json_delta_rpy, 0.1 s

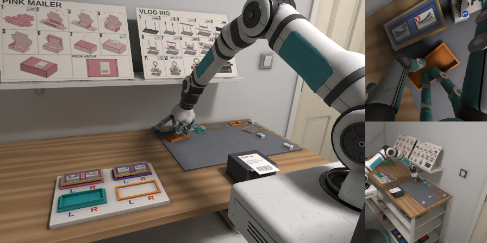R 790 80 39, 40 9 -91, -89 -21 -41, 12, tips 0 -14 146, 111 -36 131, 8 12 146, -8 11 146, -108 -35 134. Base. Camera -149 446 453, 87 -36 -34, -37 -93 4

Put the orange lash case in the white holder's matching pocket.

{"arm": {"position": {"x": -0.4, "y": -0.1, "z": -1.2}}}
